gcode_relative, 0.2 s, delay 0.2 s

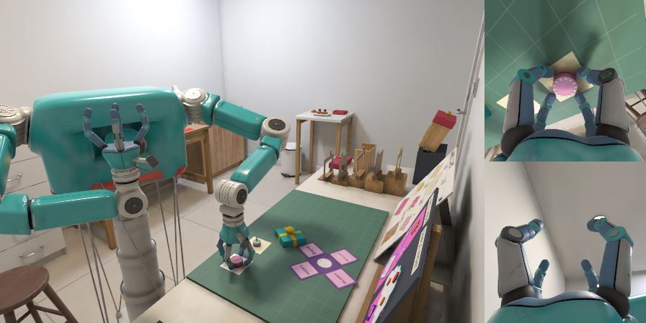R 358 -35 484, 0 0 100, -98 18 0, 86, tips 0 -50 123, 49 0 123, 0 50 123, -49 0 123. L 412 213 25, 1 1 -100, 55 -83 0, 50, tips 0 32 123, 32 0 123, 0 -32 123, -32 0 123. Camera 1042 -126 579, -81 48 -33, 52 85 -4

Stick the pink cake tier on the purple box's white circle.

T1 G91 G1 X0.0 Y0.0 Z0.0 A0.0 B0.0 C0.0 S86.2
T2 G91 G1 X0.0 Y0.0 Z0.0 A0.0 B0.0 C0.0 S44.9
T2 M100 (thumb) 0.0 -4.3 0.0
T2 M100 (index) -5.3 0.0 -0.1
T2 M100 (middle) 0.0 5.3 -0.1
T2 M100 (ring) 5.3 0.0 -0.1
